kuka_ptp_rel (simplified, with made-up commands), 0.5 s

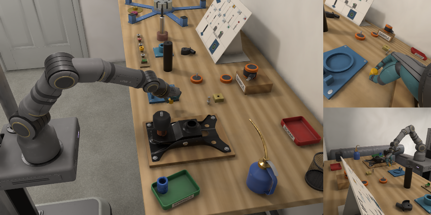R joints 24 32 40 98 -4 17 8, 574 148 44, -3 35 -93, 99 12 1, 6, tips 13 26 104, 13 53 105, 6 37 53. Torso joints 456. Base. Camera 392 -816 817, 11 76 -64, 99 -15 -1

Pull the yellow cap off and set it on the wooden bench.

PTP_REL {A1 2.30, A2 4.00, A3 1.65, A4 1.68, A5 1.17, A6 -4.42, A7 -2.07}
GRIP(0.0)
SET_thumb({thumb_x -0.7, thumb_y -8.1, thumb_z 2.1})
SET_index({index_x -2.2, index_y 7.6, index_z 2.0})
